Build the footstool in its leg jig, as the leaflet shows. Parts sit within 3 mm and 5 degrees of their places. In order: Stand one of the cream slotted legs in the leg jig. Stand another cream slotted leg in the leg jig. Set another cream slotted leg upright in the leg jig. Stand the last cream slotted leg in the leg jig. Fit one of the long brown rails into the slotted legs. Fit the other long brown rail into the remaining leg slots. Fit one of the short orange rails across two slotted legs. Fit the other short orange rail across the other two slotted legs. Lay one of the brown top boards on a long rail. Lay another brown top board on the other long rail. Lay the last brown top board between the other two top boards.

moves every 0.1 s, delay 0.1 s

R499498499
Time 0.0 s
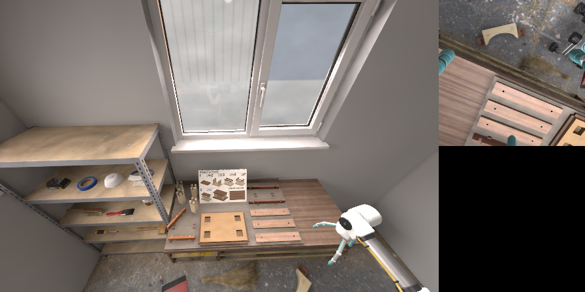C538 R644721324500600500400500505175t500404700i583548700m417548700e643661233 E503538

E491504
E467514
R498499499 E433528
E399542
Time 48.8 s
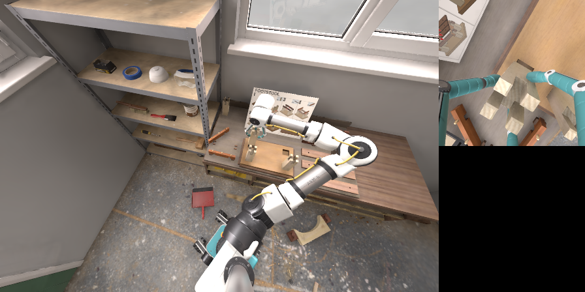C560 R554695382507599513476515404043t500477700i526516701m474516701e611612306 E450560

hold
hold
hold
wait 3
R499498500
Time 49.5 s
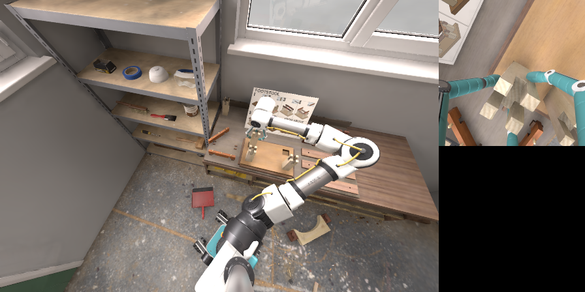C560 R555697381507599513476514404043t500477700i526516701m474516701e612612304 E450560

hold
R499498500
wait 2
R500501498
R500504498500501501500
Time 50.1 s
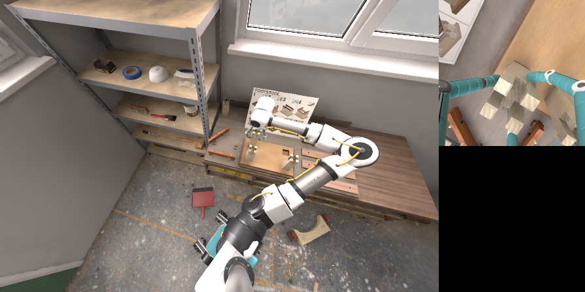C560 R555697381507599513476514404043t500477700i526516701m474516701e612612305 E450560

R500508498
R500510499
R500512498
R500512498
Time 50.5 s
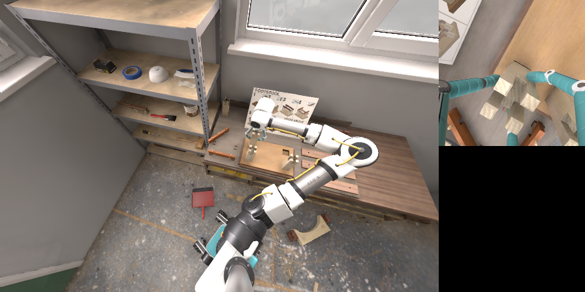C560 R554700381506599512475514404043t500477700i526516701m474516701e612613305 E450560

R499512498
R499512498
hold
R500504499
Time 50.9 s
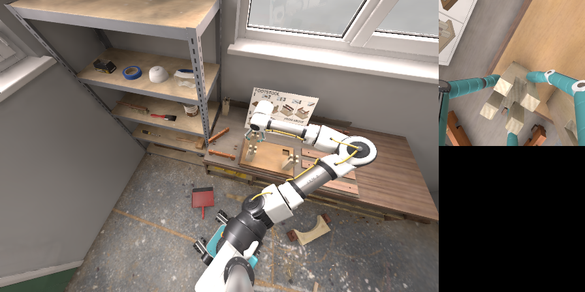C560 R554704381506599512475514404043t500477700i526516701m474516701e612613306 E450560

hold
hold
hold
hold
Rt500482500i519511500m482510500
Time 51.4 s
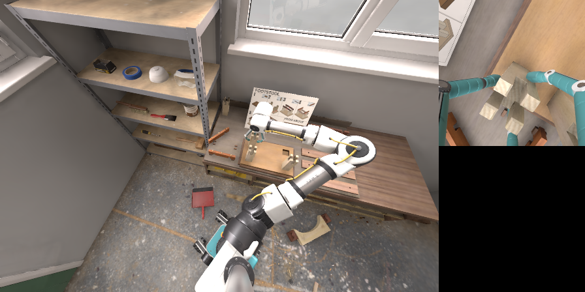C560 R554706381506599512475514404043t500477700i526516701m474516701e612614306 E450560

Ri520511500m481511500
Rt500482500i521512500m480512500
R500499498t500487499i511506499m491505499
Rt500496500i499499499m502498499
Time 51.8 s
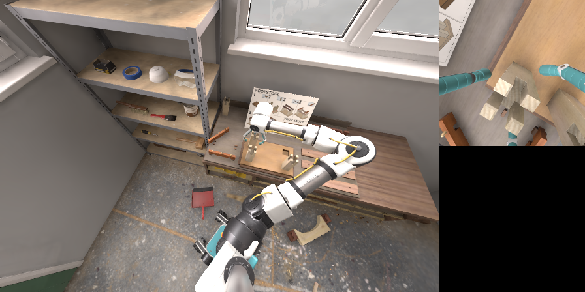C560 R554706381506599512475514404085t500458700i546527702m455527701e612614306 E450560

Rt500501500i494497499m506495499
Ri494496499
hold
hold
hold
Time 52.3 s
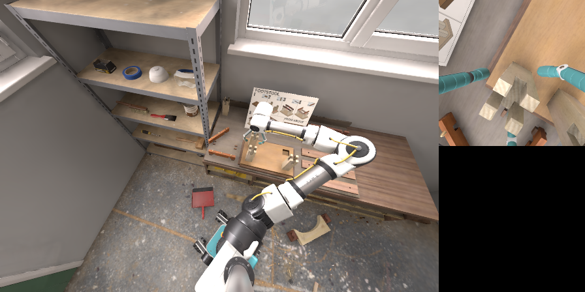C560 R554706381506599512475514404078t500457700i541524700m460523700e612614306 E450560

R500487499t500493500i502501500m496502500
R500474499
R500456499
R501446500
R503444507501500500500
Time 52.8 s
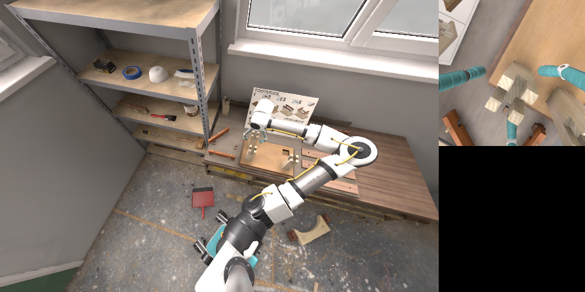C560 R554700381506599513475514404086t500450700i543525700m457525700e612613305 E450560

R504450518502500501500
R498464534503500501500
R489477547504500502500
R478490557504500502500
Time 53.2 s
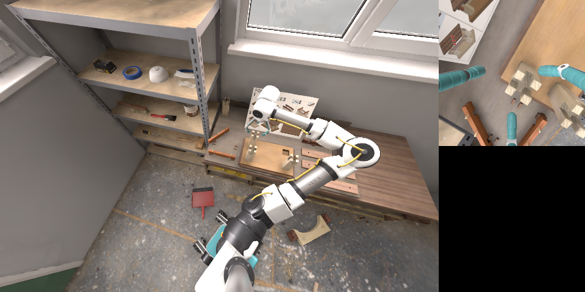C560 R555684387506599514475515404086t500450700i543525700m457525700e611611306 E450560

R470497561505500502500
R464502561505500502500e471526555
R461503559506500502500e468529554
R461504554505500503500e468533550
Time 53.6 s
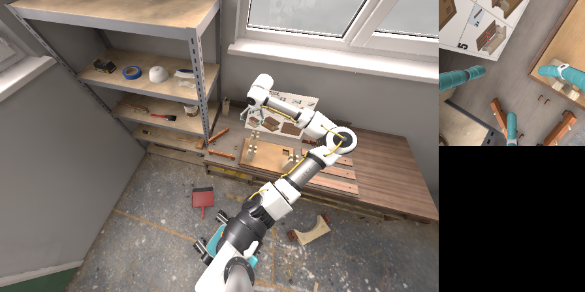C560 R547682406504598518475519405086t500450700i543525700m457525700e603617321 E450560

R464504548505501503500e468532545
R468503545505501503500e466513535
R469502544505501502500e460488525
R467501545505500502500e453475521
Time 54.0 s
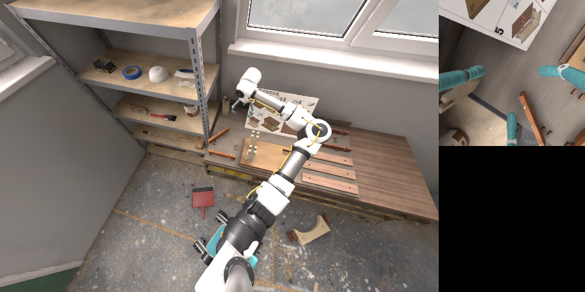C560 R534683422501597523474522406086t500450700i543525700m457525700e593625335 E450560

R463500548505500502500e444473522
R459500553505499503500e437480524
R459499555506499503500
R461499555506499503500
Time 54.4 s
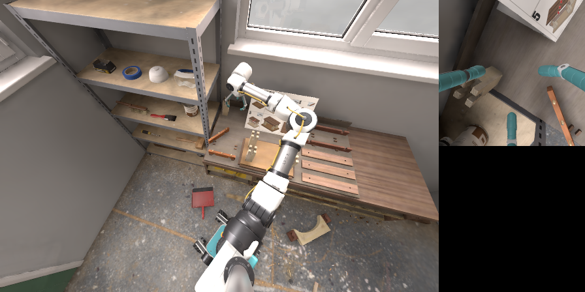C560 R524684438500596527473526407086t500450700i543525700m457525700e576616342 E450560

R467500548505500503500
R475501540504500502500
R484502525503500502500
R492500513
